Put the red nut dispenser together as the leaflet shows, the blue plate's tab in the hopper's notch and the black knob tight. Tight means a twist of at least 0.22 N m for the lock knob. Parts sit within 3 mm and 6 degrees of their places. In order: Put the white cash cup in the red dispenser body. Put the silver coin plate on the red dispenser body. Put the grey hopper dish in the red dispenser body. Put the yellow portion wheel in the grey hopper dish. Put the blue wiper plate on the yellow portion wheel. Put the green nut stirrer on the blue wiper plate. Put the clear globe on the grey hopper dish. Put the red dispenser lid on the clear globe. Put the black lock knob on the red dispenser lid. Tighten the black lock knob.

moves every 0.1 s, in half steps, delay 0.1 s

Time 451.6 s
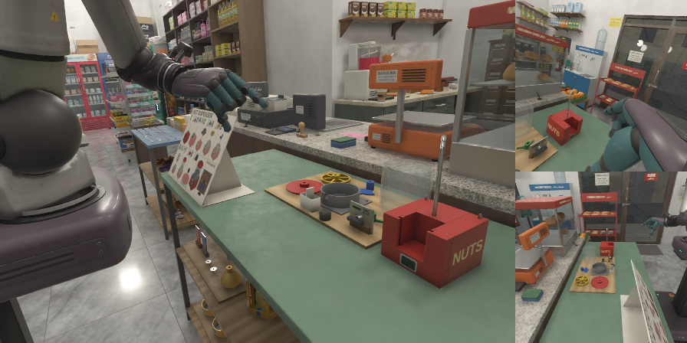C518 R491518398559580511568459439072t515488623i515605624m506543574r490540567l478539559e448430343

R478492552533484507500e603550476
R480488546533488507500e595552480
R482486540532490506500e586554483
R483486536530492507500e577554486
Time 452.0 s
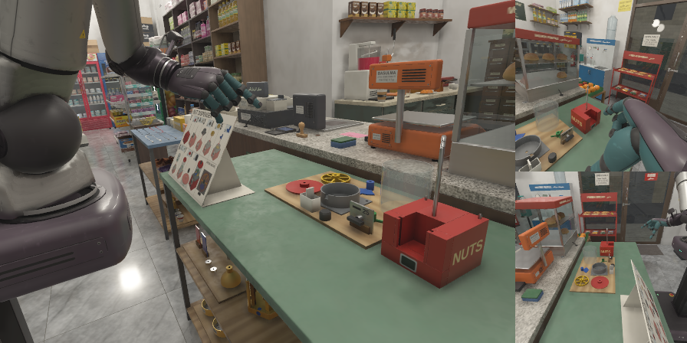C518 R487517408554578531575472439072t515488623i515605624m506543574r490540567l478539559e465437339

R487484531530494507500e570554488
R488484527528494507500e563550490
R491484521526496506500e555548493
R490484518522498505500e548542495
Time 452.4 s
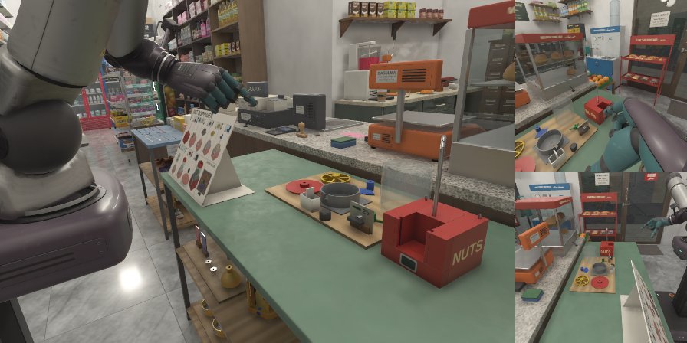C518 R485514414550574546578486439072t515488623i515605624m506543574r490540567l478539559e477446337

R491486514520498504500e539538496
R494488511517500504500e532534496
R496490507515500504500e527528496
R496492505510500503500e520522498
